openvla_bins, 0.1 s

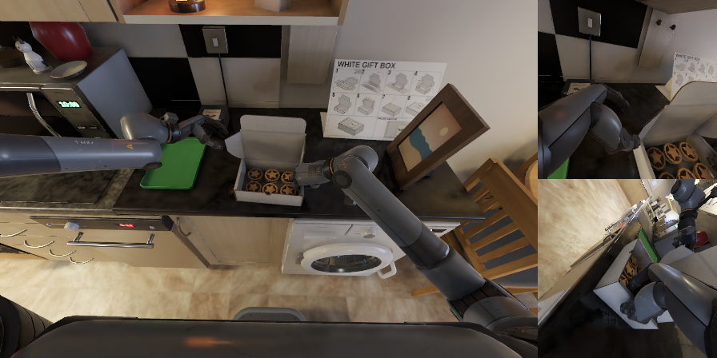R 113 25 667, -1 32 95, -99 -12 3, 3, tips 16 39 122, 25 59 124, 6 59 123, -14 43 56. L -156 -129 641, 75 42 52, -4 81 -59, 43, tips 17 -17 124, 26 -77 125, 6 -77 125, -13 -40 66. Base. Head 1 52. Camera 590, 0 -61 -79

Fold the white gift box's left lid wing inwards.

128 128 128 128 128 128 0 128 128 128 128 128 128 128 128 128 128 128 128 128 126 130 129 128 137 116 128 128 128 128 128 128 128 128 128 128 128 128 128 128 128 128 128
